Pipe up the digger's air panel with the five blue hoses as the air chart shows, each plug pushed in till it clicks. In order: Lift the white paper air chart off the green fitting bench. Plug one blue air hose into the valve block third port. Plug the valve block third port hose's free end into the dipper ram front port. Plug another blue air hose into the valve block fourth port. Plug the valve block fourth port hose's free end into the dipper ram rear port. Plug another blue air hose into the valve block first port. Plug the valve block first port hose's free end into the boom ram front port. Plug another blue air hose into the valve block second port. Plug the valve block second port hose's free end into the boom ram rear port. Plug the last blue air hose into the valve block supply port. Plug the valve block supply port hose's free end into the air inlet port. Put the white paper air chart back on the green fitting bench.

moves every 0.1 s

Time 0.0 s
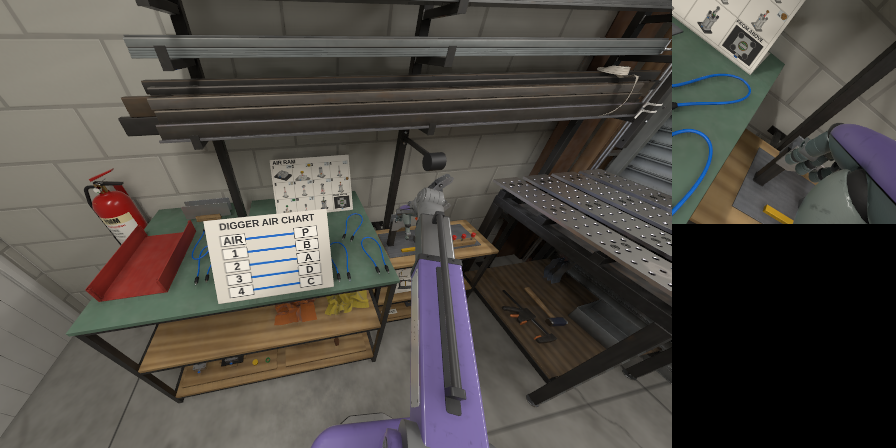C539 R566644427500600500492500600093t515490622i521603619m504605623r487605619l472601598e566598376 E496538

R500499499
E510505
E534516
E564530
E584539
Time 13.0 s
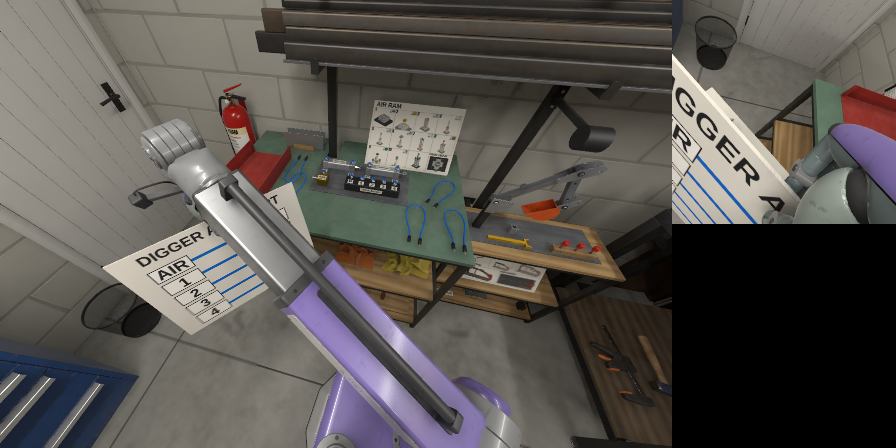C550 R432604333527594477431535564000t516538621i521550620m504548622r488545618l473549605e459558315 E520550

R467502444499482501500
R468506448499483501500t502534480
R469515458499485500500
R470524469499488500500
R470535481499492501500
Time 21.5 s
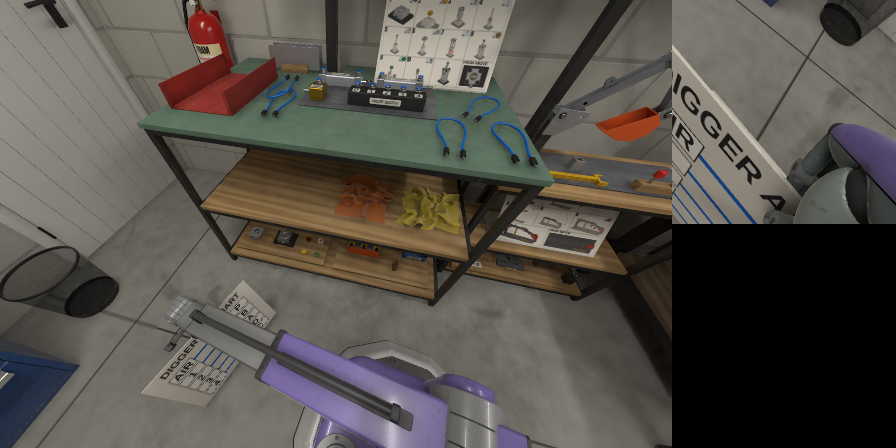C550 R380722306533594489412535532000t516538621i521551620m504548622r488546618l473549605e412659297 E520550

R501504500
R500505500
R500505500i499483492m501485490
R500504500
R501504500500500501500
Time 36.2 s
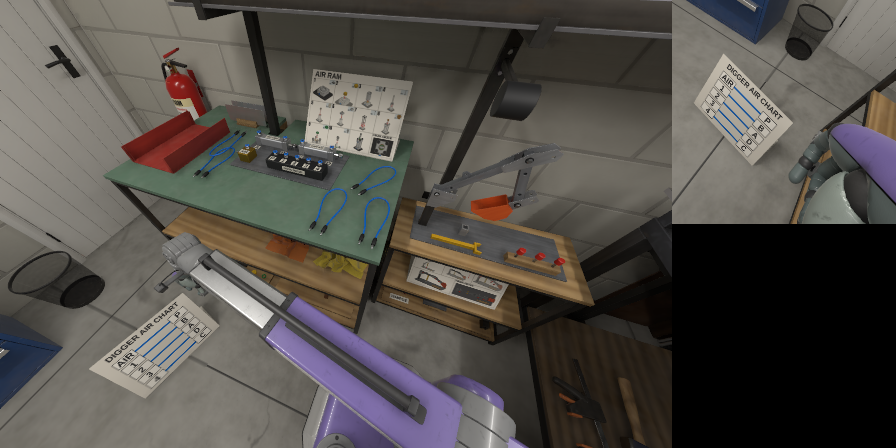C551 R394672324521595475412529538020t517521605i517574606m507536587r491531578l481532571e428619315 E520550

R546469529497502503500t501506498i501494499
R547470528498503503500t501504500i501495500
R550471527498503504500t500503500
R551472524499502504500t500500499i500499500
R552472521499501504500t500506498i501493497m500499497r500500497l501500498
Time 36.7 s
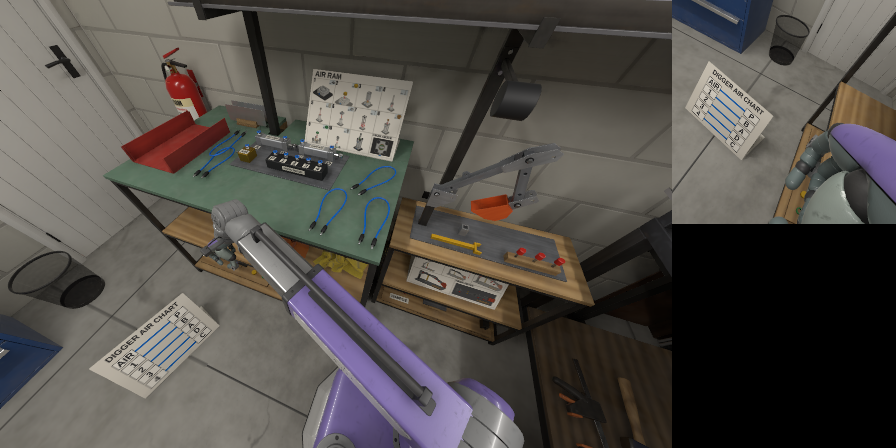C551 R420656339512595472412523541011t517526604i518568605m507536587r491531578l481532571e455607326 E520550

R554472519499501504500t500501500i500499500m499500500r500500499l501500500
R554472516500502505500t500501500i500497499
R555473514500502505500t500499501i499503501m500501502r500500501
R556475514501501505500
R554479516501501505500
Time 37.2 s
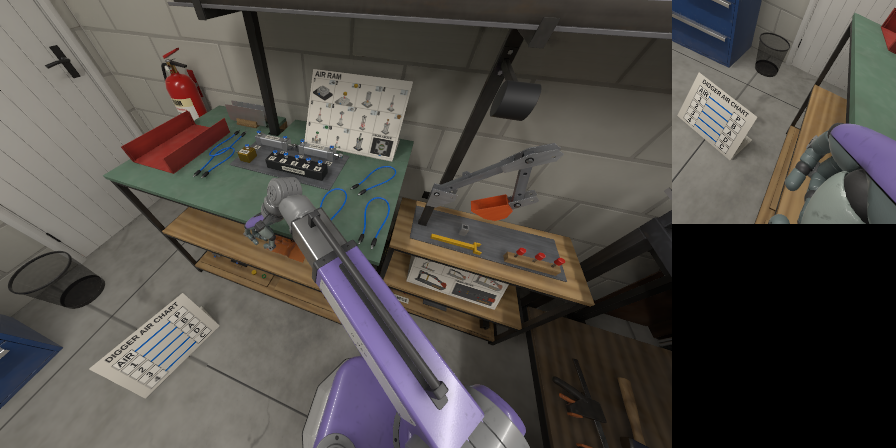C551 R449642347501596472411514544009t517528604i518567605m506537587r492531578l482532571e486597331 E520550

R553483520501501504500
R553486526501501504500
R552489531502501504500
R553491533502500504500
R554492532502500503500
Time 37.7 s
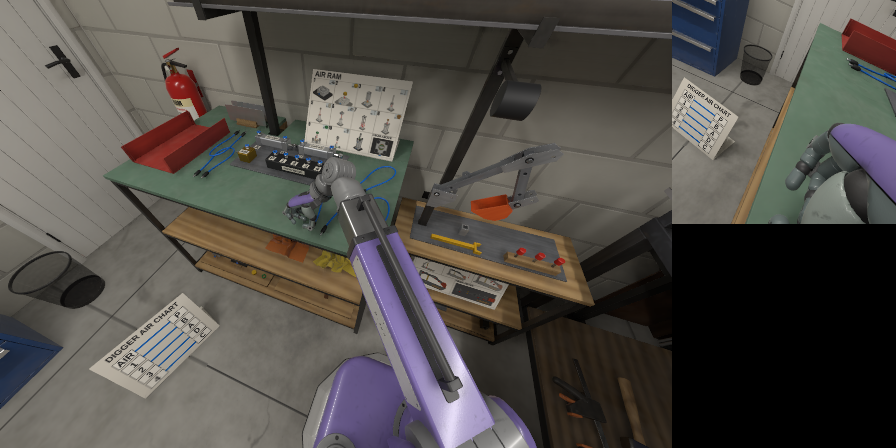C551 R477636362492597475411505545009t517528604i518568605m506537587r492531578l482532571e513593341 E520550

R553493529503501503500
R549493525503501503500
R541494519503500503500
R529496513502500502500
R517497507
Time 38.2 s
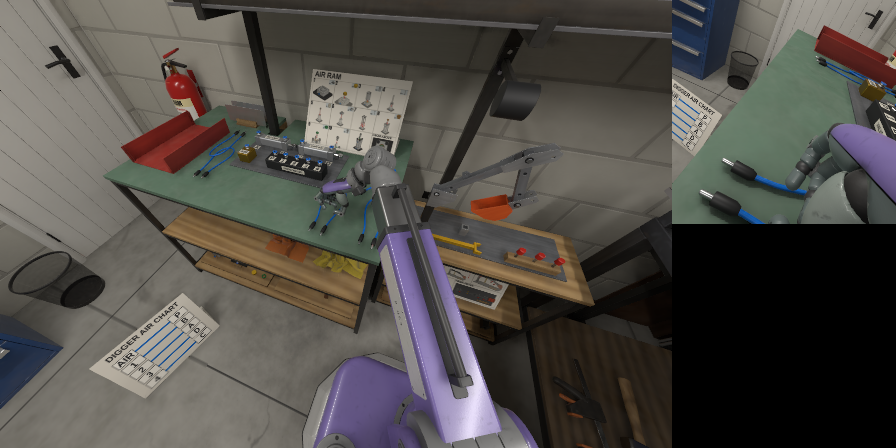C550 R498635368486597479412497547009t517528604i518568605m506537587r492531578l482532571e534594344 E520550

R507498502501500500500
R502499500
hold
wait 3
R501499498
hold
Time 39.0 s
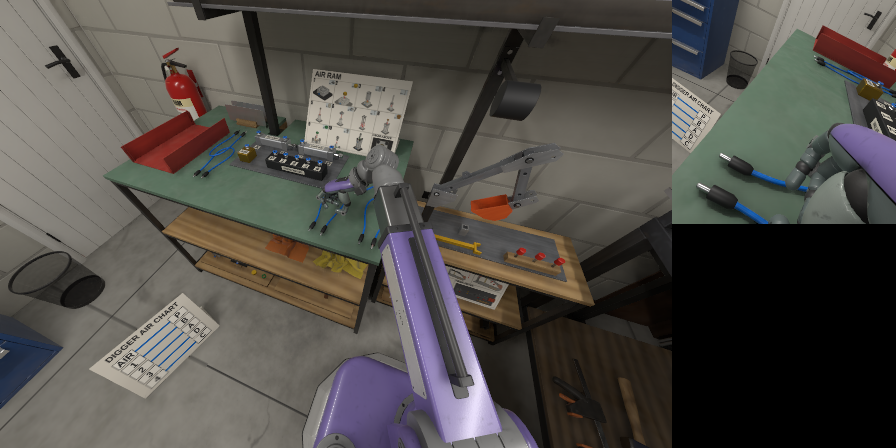C551 R498633374487597480411497546009t517528604i518568605m506537587r492531578l482532571e535592350 E520550

hold
hold
R498503496
R494507491501499499500
R490511485502497499500
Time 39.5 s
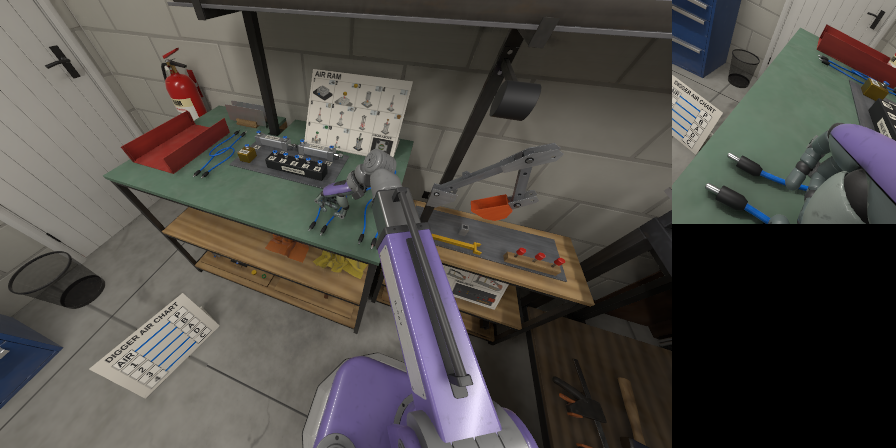C550 R498637366488597481411498546009t517528604i518568605m506537587r492531578l482532571e535595342 E520550

R487514481503496499500
R488516482503496499500
R492516487
R496514493501499500500
R499512497
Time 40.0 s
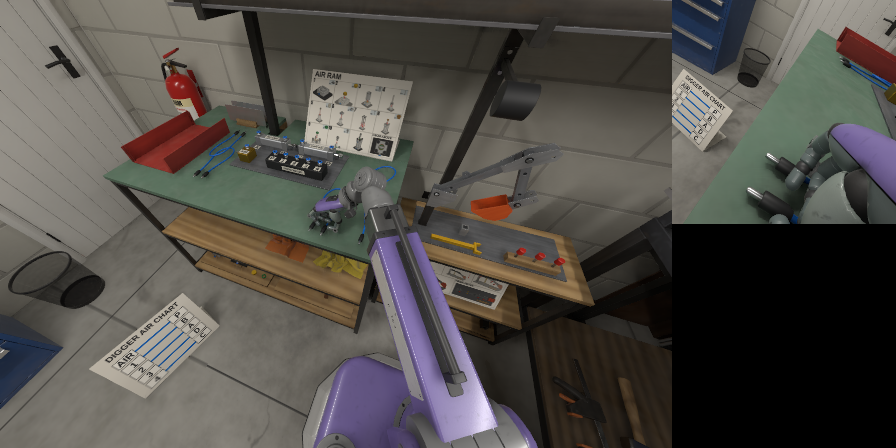C551 R492644365490598484409497541009t517528604i518568605m506537587r492531578l482532571e529600341 E520550

R500509499
R500505500
R500503500
Rt500499501i500501501
hold
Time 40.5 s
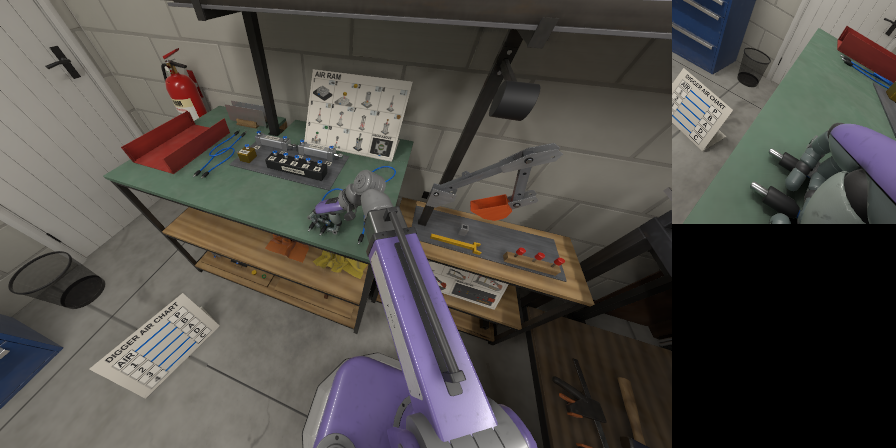C550 R492646365489598484409497541009t517528603i518567604m506537587r492531578l482532571e529602341 E520550

hold
hold
Rt500503501i500498500
R501501500t500504501i500496500
Ri500496500
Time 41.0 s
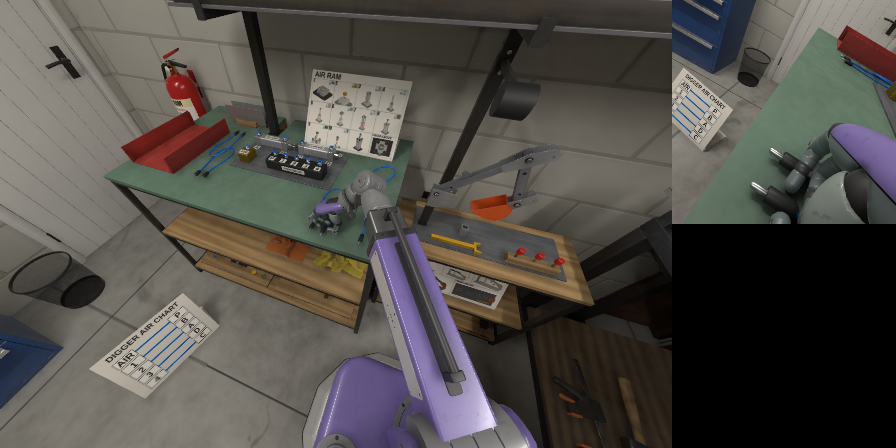C551 R492646365490598484409497541005t518530603i518564605m506537587r492531578l482532571e529602341 E520550

Rt500504501i501496500
R500500500i501496500
Ri501495499
Rt499503501i500495499
R501500499500500500500t500499500i500499499
